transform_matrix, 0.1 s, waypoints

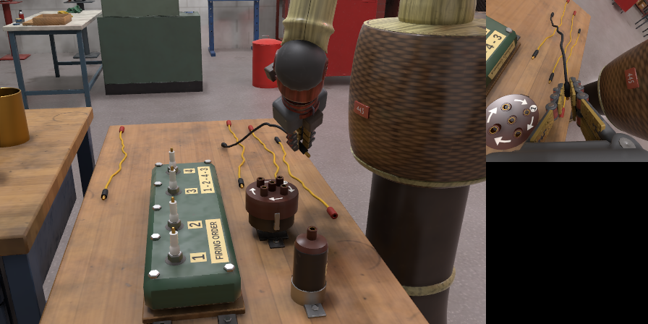R 391 67 168, -32 -63 -71, -87 -11 48, 12. Base. Camera 803 908 512, -30 -87 -39, -95 32 0
matrix: 0.379 -0.870 -0.316 0.391 -0.773 -0.109 -0.625 0.067 0.509 0.481 -0.713 0.168; gripper: 0.012
base: 0.000 0.000 0.000

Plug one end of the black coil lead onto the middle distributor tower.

matrix: 0.415 -0.908 -0.054 0.404 -0.502 -0.179 -0.846 0.103 0.759 0.378 -0.530 0.185; gripper: 0.000
base: 0.001 0.000 0.000
